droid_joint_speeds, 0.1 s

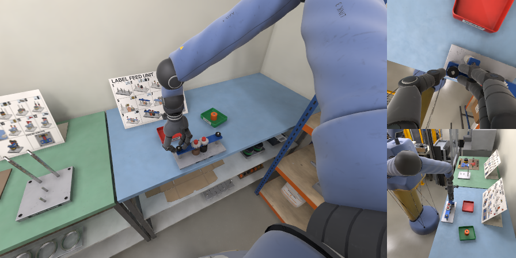R joints 120 27 -127 126 -57 9 -110, 598 -108 108, -1 0 -100, 40 -92 -1, 26, tips 0 -24 176, 15 24 178, -15 24 178. Torso joints 704. Base. Camera 135 -31 673, 68 -22 -70, -32 -95 0

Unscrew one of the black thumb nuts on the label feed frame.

[-0.02, 0.02, 0.01, -0.02, 0.00, -0.01, 1.81, 0.78, 0.000, 0.000, 0.000, 0.000, -0.009, 0.000, 0.000, 0.000, 0.000, 0.007, 0.000, 0.000, 0.00]
